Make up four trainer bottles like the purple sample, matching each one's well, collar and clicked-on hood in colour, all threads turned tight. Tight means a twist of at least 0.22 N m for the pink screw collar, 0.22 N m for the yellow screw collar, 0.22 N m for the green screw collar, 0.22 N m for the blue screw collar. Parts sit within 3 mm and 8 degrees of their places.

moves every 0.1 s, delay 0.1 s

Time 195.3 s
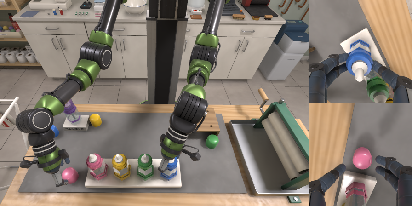C549 R419661302500600500463500593059t500462645i512538646m488538646e439603401 L514646308500600500441500419043t500530644i512469646m488470646e551605404

L501499502500565500500m500513497
L500499502500565501500i500513497
L500499502500561502500
L500499502500554502500
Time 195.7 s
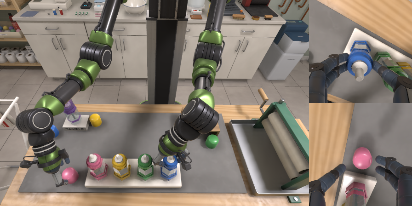C549 R419661302500600500463500593059t500462645i512538646m488538646e439603402 L514647308502600500403502477043t500530644i512469646m488470646e553594395

L501499502501538502500
L501499502501520501500t500489498i500510498m500510498
L501499503500505501500t500496500i500503500m500503500
L501499503500494500500t500501500i500499500m500499500
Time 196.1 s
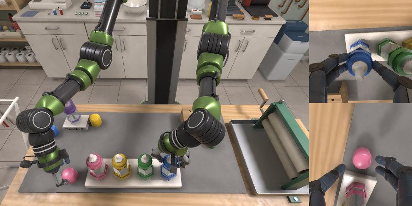C549 R419661302500600500463500593059t500462645i512538646m488538646e439603401 L514646308500600500401500516043t500530645i512469646m488470646e552583389

L501499503500475500500t500502500i500498500m500498500
L502499502500457500500t500503500i500497500m500497500
L502499502500443500500t500504500i500496500m500496500
L501499502500437501500m500496500
